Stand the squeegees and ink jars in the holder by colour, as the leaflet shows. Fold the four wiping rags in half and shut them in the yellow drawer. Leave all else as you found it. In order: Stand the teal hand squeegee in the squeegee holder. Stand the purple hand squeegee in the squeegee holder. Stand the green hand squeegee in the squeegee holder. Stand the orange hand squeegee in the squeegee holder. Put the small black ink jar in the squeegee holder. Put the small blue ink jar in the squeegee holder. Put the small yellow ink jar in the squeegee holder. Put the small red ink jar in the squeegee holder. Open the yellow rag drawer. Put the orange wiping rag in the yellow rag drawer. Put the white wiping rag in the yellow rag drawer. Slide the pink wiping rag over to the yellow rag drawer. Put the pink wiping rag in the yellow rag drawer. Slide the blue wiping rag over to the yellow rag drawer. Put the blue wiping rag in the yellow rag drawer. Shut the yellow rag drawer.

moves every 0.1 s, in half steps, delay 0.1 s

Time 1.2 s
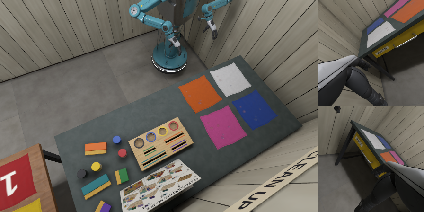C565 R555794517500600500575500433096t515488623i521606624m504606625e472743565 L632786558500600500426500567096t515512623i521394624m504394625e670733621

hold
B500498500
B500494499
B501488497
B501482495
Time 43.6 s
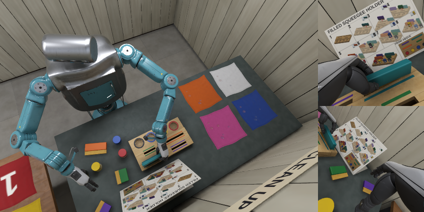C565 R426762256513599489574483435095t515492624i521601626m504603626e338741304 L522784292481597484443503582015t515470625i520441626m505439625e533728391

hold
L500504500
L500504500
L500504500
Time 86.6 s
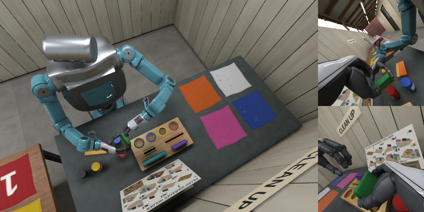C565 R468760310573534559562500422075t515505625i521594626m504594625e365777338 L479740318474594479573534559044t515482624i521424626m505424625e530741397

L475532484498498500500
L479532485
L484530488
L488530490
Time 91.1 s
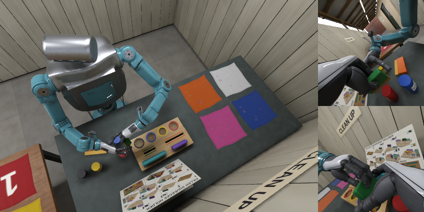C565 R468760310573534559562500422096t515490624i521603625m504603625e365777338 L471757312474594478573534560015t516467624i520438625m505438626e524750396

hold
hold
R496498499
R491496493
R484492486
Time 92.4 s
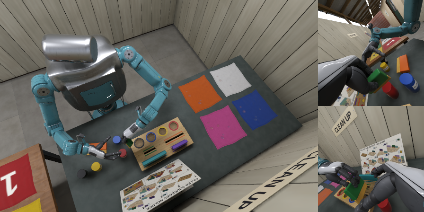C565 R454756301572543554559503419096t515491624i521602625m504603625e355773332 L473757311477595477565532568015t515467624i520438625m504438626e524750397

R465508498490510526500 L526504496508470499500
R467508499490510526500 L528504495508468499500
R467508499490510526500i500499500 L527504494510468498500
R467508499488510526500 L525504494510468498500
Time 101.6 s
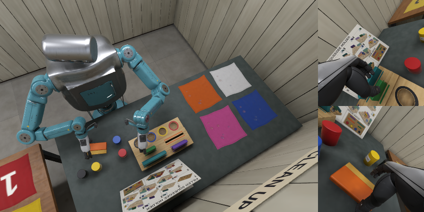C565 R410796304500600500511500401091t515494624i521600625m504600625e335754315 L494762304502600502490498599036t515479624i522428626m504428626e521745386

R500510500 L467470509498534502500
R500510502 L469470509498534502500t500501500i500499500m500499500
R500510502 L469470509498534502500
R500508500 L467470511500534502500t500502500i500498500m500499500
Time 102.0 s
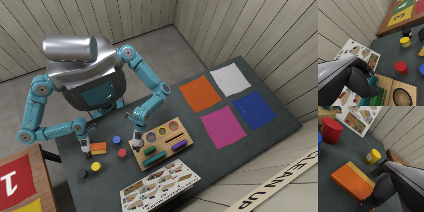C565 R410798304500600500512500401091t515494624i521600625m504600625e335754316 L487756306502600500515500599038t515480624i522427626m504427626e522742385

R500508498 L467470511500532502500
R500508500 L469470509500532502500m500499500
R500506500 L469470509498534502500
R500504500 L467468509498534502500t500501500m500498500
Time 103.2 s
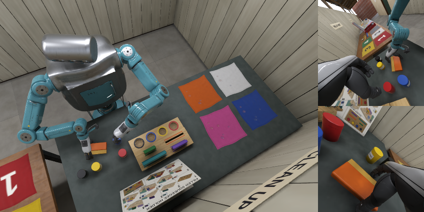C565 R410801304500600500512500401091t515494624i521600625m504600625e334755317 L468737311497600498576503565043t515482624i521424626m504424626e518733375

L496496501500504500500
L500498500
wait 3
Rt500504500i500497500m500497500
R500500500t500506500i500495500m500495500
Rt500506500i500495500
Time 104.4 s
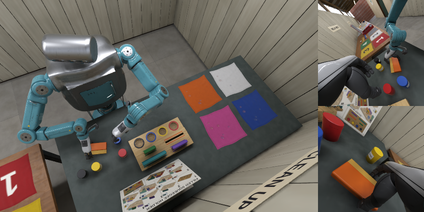C565 R410801304500600500512500401077t515502624i521593625m504594625e334755317 L467736312497600498578503563043t515482624i521424626m504424626e517732374

Ri500495500m500495500
Ri501500500m500495500
Rm500495500
Rt500503500i500499500m500500501
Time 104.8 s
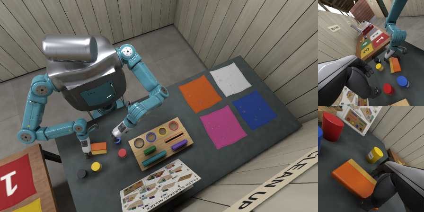C565 R410801304500600500512500401073t515502624i521590625m504589625e334755317 L467736312497600498578503563043t515482624i521424626m504424626e517732374

Rt500513500i500492500m500497500
Rt501524499i499485499m500494499
Rt501531498i499481499m500490499
hold
Rt502531497i500480499m500488499
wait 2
R500496500
R500490500
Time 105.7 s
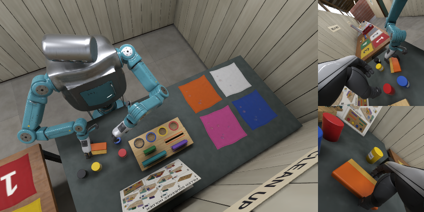C565 R410801304500600500512500401068t515505624i521588625m504589625e334755317 L467736312497600498578503563043t515482624i521424626m504424626e517732374

R500478498
R502464498e504488485
R503444495e509482480
R503428495e515482477
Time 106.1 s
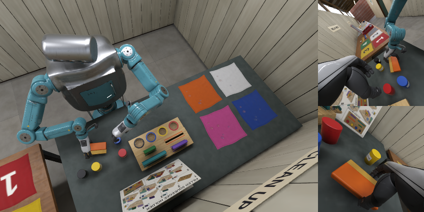C565 R410797304500600500511500401068t515505625i521588625m504588625e335754315 L467736312497600498578503563043t515482624i521424626m504424626e517732373

R507422495502502498500e520482476
R509424494506504497500
R513438496512506496500
R518456499517508493500e525488480
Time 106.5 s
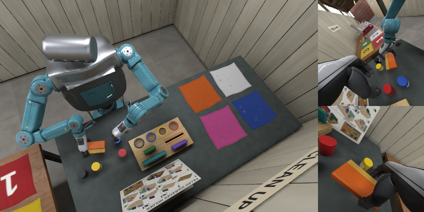C565 R411781303501600502510502401068t515505625i521588625m504588625e339750310 L467736312497600498578503563043t515482624i521424626m504424626e517732374

R522474500523512490500e521482478
R525484502527514490500e515480479 L500500500
R525490502528516487500e512482484
R525490504528516487500e508482487
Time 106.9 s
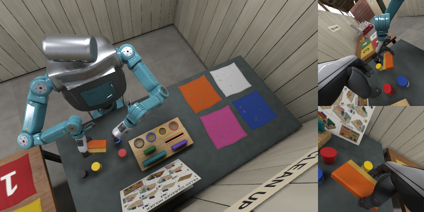C565 R416774303508598517503517401068t515505625i521588625m504588625e343747306 L467737312497600498578503563043t515482624i521424626m504424626e517732374

R523492504528516487500e504482487
R525490504528516487500e502482489
R525492504531516489500e500482490
R525492504528514487500e500480490
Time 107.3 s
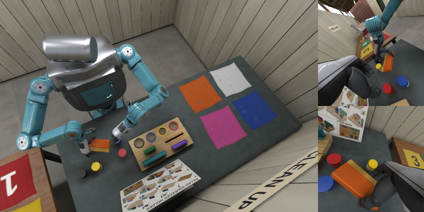C565 R421772305520591536493538408068t515505625i521588625m504588625e345743303 L467736312497600498578503563043t515482624i521424626m504424626e517732374

R523494504528514487500e496482490
R523492504528516487500e497486492
R523492504528516487500e500496498
R523492506528516487500e503506504
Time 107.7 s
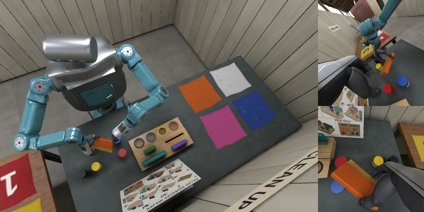C565 R427770307532579551488557419068t515505625i521588625m504588625e345739301 L467737312497600498578503563043t515482624i521424626m504424626e517733373

R525494506528516487500
R525494506528514487500
R523494506528514487500
R523494506528516487500
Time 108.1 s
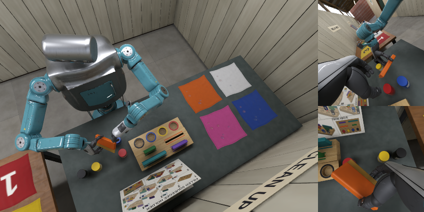C565 R433768308545564562486574435068t515505625i521588625m504588625e346741302 L467736312497600498578503563043t515482624i521424626m504424626e517732374

R523494506529516489500
R524494508529516489500
R526494508526514488500
R524494508526514488500
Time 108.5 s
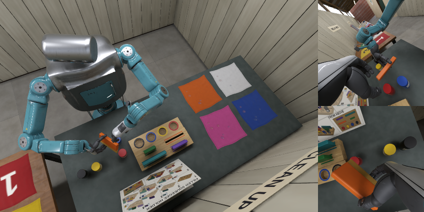C565 R439767310558545568486588454068t515505625i521588625m504588625e346745304 L467736312497600498578503563043t515482624i521424626m504424626e517732374

R524494508528516487500
R524494508528516487500
R524496508528516487500
R524496508529514489500
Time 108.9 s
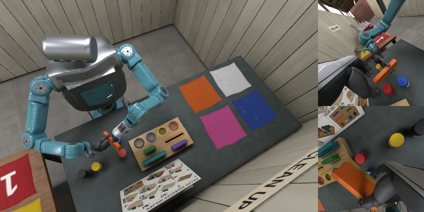C565 R444765312569525568490596474068t515505625i521588625m504588625e347749307 L467736312497600498578503563043t515482624i521424626m504424626e517732374

R522496509525512490500
R519496507521512491500
R513496506515510493500
R509498503510506496500
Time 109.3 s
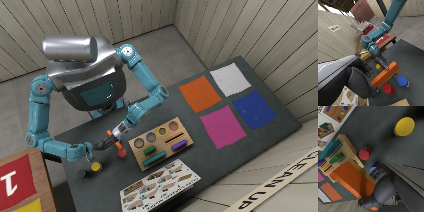C565 R449763313576507564496600493068t515505625i521588625m504588625e348754310 L467736312497600498578503563043t515482624i521424626m504424626e517732374

hold
hold
hold
L496504499
L493508497
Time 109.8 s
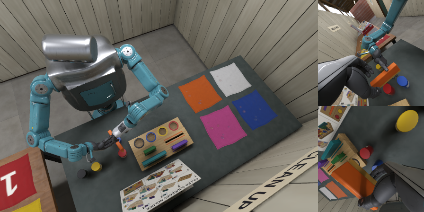C565 R451763314578503562498600498068t515505625i521588625m504588625e348755311 L467736312497600498578503563043t515482624i521424626m504424626e517732374

L487516494498500502500
L480522491496500503500
L474530490496500503500
L472532488496500503500
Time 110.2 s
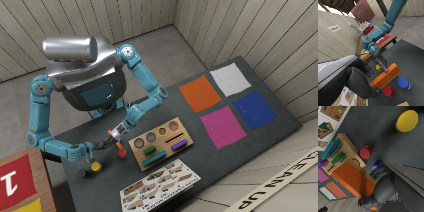C565 R451763314578503562498600498068t515505625i521588625m504588625e348755311 L464740310496600497577505563043t515482624i521424626m504424626e516735374

L476534490496500501500
L483534493496500501500
L489532496
L493530497
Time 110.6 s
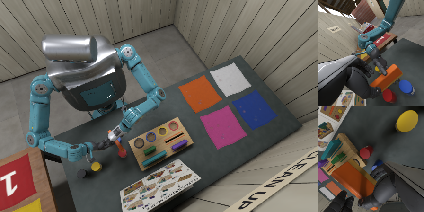C565 R451763314578503562498600498068t515505625i521588625m504588625e348755311 L459747308495600495577507563043t515482624i521424626m504424626e514739374

L498530498
L500530498
L500526498
Rt500530496i499480498m501489498 L500522498
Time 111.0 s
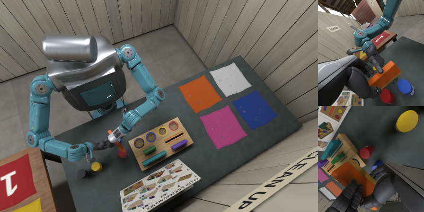C565 R451763314578503562498600498068t515505625i521588625m504588625e348755311 L458753308495600494578507563043t515482624i521424626m504424626e513743376

L500514500
L500508500
hold
hold
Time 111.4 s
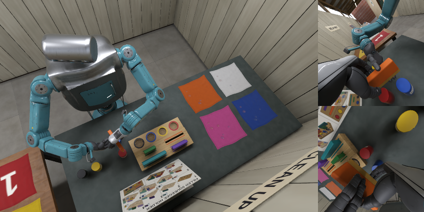C565 R451763314578503562498600498068t515505624i521587625m504588625e348755311 L458757307495600494577507563043t515482624i521424626m504424626e513745377

hold
Lt500495500i500506500m500506499
hold
Li500506500m500506500
Lt500496500i500506500m500505500
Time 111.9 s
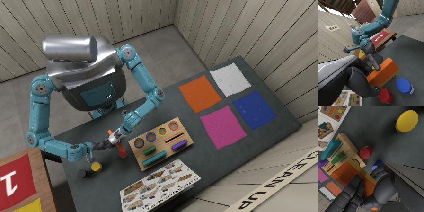C565 R451763314578503562498600498068t515505624i521587625m504588625e348755311 L458757307495600494577507563035t515478624i521429626m504429625e513745377

Lt500496500i500506500m500505500
Rt502531497m500489499 Li500506500m500505500
Lt500496500i500506500m500505500
Lt499496500i500506500m500505500
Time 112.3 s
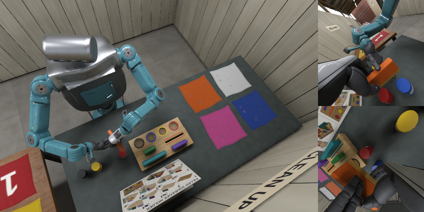C565 R451763314578503562498600498068t515505624i521587625m504588625e348755311 L458757307495600494577507563025t516475624i521435626m504435625e513745377

Lt499496500i500501500m500505500
Lt500495500m500505500
Lt500495500m500503500
Lt500497499i500505499m500502499
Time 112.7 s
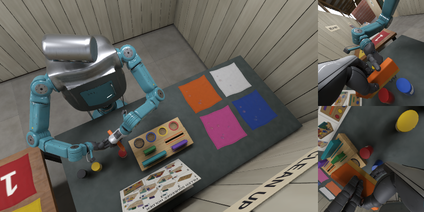C565 R451763314578503562497600498068t515505625i521588625m504588625e348755311 L458757307495600494577507563018t515471625i521437626m504439626e513745377

Lt501490497i499510497m500504498
Lt502483494i499514495m500507496
Lt502481493i499514495
Lt502481494m501508497
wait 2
Rt501516500i500490500m500494500 Lm500507497
Rt499500500i500499500m500499500
Rt500499500i500501500m500501500
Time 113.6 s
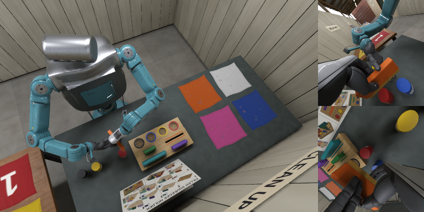C565 R451763314578503562498600498070t515504625i521588625m504589625e348755311 L458757307495600494577507563015t515469624i521439625m504440625e513745377

Rt500499500i500502500m500502500
Rt500499500i500502500m500502500
Rt500498500i500502500m500503500
Rt500493500i500509500m500508500
Rt500490500i500511500m500510500
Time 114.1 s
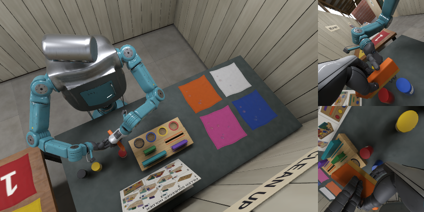C565 R451763314578503562498600498076t515501624i521591625m504592625e348755311 L458757307495600494577507563015t515469624i521439625m504440625e513745377

Ri500508500
Rt501497500
hold
hold
hold
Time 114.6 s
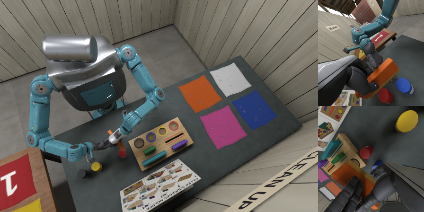C565 R451763314578503562498600498094t515493625i521601625m504601625e348755311 L458757307495600494577507563015t515469624i521439625m504440625e513745377

hold
R495500497
R489500492
R477498482
R465498473
R458498466498498500500t500503501i500497501m500498500
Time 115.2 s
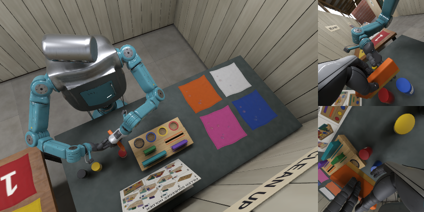C565 R448762312578503562498600497094t515493625i521601625m504601625e346754311 L458757307495600494577507563015t515469624i521439625m504440625e513745377

R458498464494494501500t500501500i500499500m500499500
R464498465488490500500t500503500i500498500m500499500 L504500501500498500500
R470498468484488501500t500499499i500500499m500499500 L511500502500496500500
R477498473478484504500t500501500i500499500m500498500 L523500506500490500500
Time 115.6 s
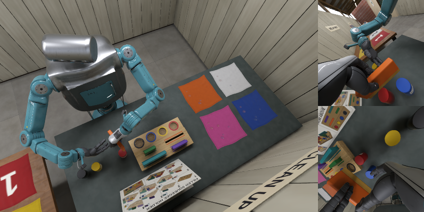C565 R439762304576507565498600493090t516495625i521599626m504600625e341751310 L458757307495600494577507563015t515469624i521439625m504440625e513745377

R482496477474482504500t499500500m500499500 L534502509502484500500
R486496478472480503500 L547502513502480500500
R486498478472480503500 L555502513502476500500
R487498480472480503500m500499500 L561504514502472500500
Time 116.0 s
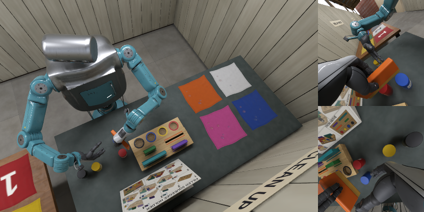C565 R435762299566520572498597475089t515495625i521598626m504599625e342747307 L465757309496600495570507571015t515469624i521439625m504440625e516745381

R487498480472480503500t500499500i500501500m500499500 L563504516502472500500
R487498480472480503500t500504500i500498500m500498500 L563504516502472502500
R485498480472480505500t500501500i500499500 L563504516502472502500
R484498478472480505500t500503500i500498500 L565504516502472500500
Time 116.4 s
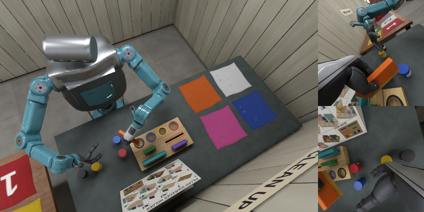C565 R431762295555537575501590455088t515495625i521598626m504598625e343743304 L479758313497600495554506584015t515469624i521439625m504440625e522746390

R486498478472480503500t500507501i500495501m500496500 L565504516502472500500t501481494i499513496
R487498480472480503500t501500500i500501500m500499500 L565504516502470500500
R485498482472480503500t500504500i500498500m500498500 L563504516502470500500
R485496482472480503500t500497499i500503499m500501500 L563504516502472500500
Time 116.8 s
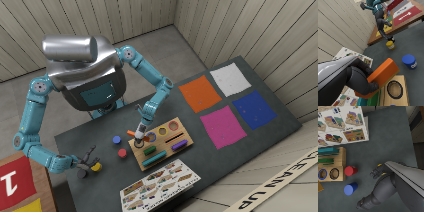C565 R428763290542554573507579439079t515501625i521595626m504595625e343740302 L493759316497600496535505594015t515469624i521440626m504440625e527746399

R485498480472480503500t500502500i500499500m500498500 L563504516502472500500
R487498480472480503500t500498500i500502500m501500500 L563504516502472500500
R487498482472480505500t500499500i500499500m500499500 L563502516502472500500
R485498482472480505500t500502500m500499500 L565504516502472500500
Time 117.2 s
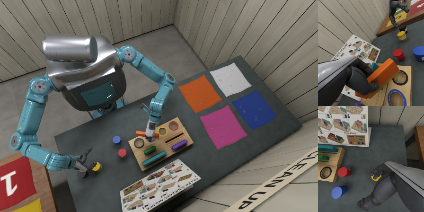C565 R424763286531569566516564425080t515500625i521596626m504594625e342737301 L507760319498600496514504599015t515469624i521440626m504440625e531746406

R485498482474480502500t500500499i500500499m499500500 L565504516502472500500
R485498482474480502500t500501500i500501500m500499500 L563504516502472500500
R485500482472480503500t500505500i500496500m500497500 L563504516502470498500
R485500482472480503500t500499500i500498500m500499500 L565504516502470500500
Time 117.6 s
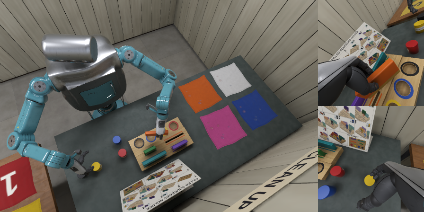C565 R420763281519582554526549417079t515501624i521596625m504594625e339735301 L521761323499600497493502600015t515469624i521440626m504440625e533744412

R485500482472480503500t500499500 L565502516502472500500
R483500483472480503500i500500499 L565504516502472500500
R485500482472480503500i500499500m500499500 L561504514502472500500
R485500482474480504500m500499500 L559506513502474500500
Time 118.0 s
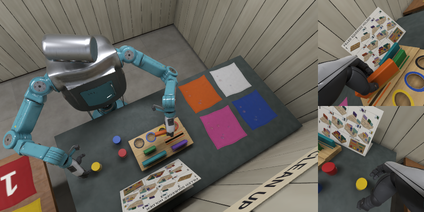C565 R417763277511592538539532413077t515501625i521593625m504593625e336733302 L535762326499600499472501596015t515469624i521440626m504440625e535743417

R485500484474480504500t500501500 L555510511502478500500
R483500484472480503500t500502500i500497500m500499500 L541518505502482500500
R483500484472480503500t500501500i500499500m501500500 L530524499500486498500
R481506483474482502500t500502500i500498500m500499500 L519530495
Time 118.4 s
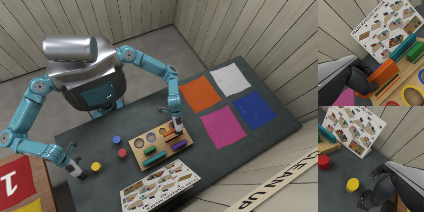C565 R413763272504598520551515415076t515501625i521592625m504592625e331732304 L546765329499600500456500590015t515469624i521440626m504440625e535742418

R481514483476484502500t500500499i500501500m500501500 L513536492500498500500
R481530485482486501500m499500500 L507536491
R481546485488490502500t500499500 L506534489
R479558485494496501500 L505530491
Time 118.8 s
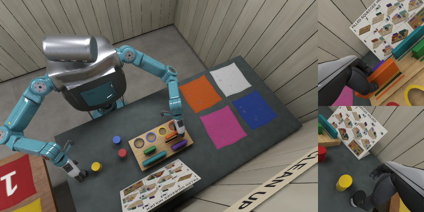C565 R409767268501600503561502421074t515502624i521591625m504592625e325731307 L549772327499600500453500588015t515469624i521440626m504440625e534745418

R482560489 L503526491
R487548494498500500500m501500500 L503516495e500500498
R491530495 L502508498e502496500
R496512499 L502502500
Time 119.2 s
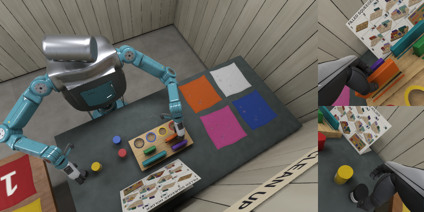C565 R405778266500600500563500422075t515502625i521592625m504592625e322734310 L550777325499600500454500589015t515469624i521440626m504440625e533746418

hold
L500500500
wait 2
L500500500498500500500
L500502500496500501500
